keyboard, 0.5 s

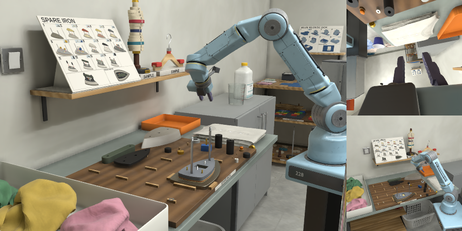R 157 269 1547, 34 78 52, -84 1 54, 35. Base. Camera 513, 0 22 98, 100 0 0

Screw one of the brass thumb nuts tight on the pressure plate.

> a16 f13 s12 k2 j1
